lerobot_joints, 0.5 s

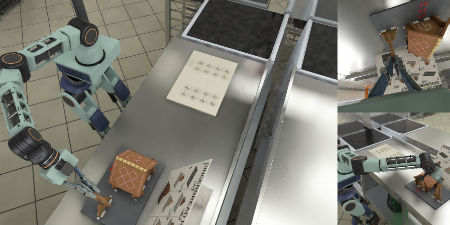R joints 99 76 87 65 -55 64 -39, 440 -578 193, 59 0 -81, 0 100 0, 6. Torso joints 384. Base. Camera 804 -742 1092, -24 52 -82, 91 42 0
{"j1.pos": 99.4, "j2.pos": 76.4, "j3.pos": 87.0, "j4.pos": 64.6, "j5.pos": -54.7, "j6.pos": 63.7, "j7.pos": -39.2, "grip.pos": 5, "t1.pos": 383.8, "forward.pos": 0.0, "left.pos": 0.0, "turn_left.pos": 0.0}

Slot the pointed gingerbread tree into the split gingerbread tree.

{"j1.pos": 99.9, "j2.pos": 79.3, "j3.pos": 84.2, "j4.pos": 66.9, "j5.pos": -55.7, "j6.pos": 59.5, "j7.pos": -40.0, "grip.pos": 0, "t1.pos": 383.8, "forward.pos": -0.2, "left.pos": -0.2, "turn_left.pos": 0.0}
